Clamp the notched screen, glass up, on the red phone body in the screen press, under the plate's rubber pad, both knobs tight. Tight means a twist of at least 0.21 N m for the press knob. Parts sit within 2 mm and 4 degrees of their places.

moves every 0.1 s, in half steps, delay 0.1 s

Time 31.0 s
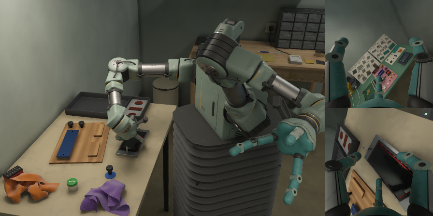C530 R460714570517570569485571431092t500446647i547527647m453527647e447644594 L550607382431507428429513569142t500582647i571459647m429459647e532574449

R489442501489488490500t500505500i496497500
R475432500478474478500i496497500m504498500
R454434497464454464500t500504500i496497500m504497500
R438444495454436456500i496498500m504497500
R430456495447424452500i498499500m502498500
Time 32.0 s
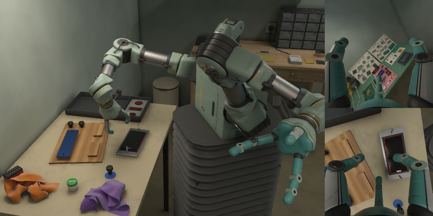C530 R440697567513592538564521426075t500454647i539523647m461523647e451627611 L550607382431507428429513569142t500582647i571459647m429459647e532574449

R425490495447404482500i501500500
R425492495449402489500
R425494495449402495500
R425496495449402501500
R427500496449402508500
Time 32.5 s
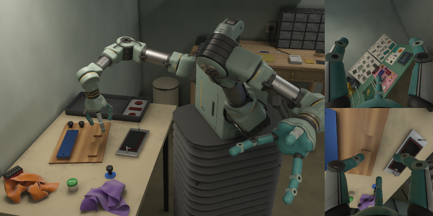C530 R423696564510599505599491491076t500454647i540523647m460523647e454630622 L550607382431507428429513569142t500582647i571459647m429459647e532574449

R428502494449400514500
R427504496450402521500
R426508493450402527500
R425510495452404534500
R426514493453406539500
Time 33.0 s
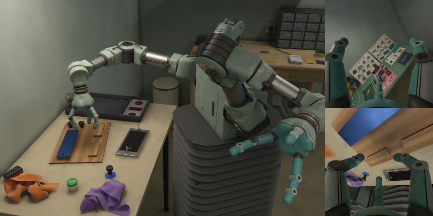C530 R408697562506597477584507554076t500454647i540523647m460523647e454636626 L550607382431507428429513569142t500582647i571459647m429459647e532574449

R426520493455410546500
R428526494456412548500
R434532494460422549500
R443538495465434547500
R459544496475454536500
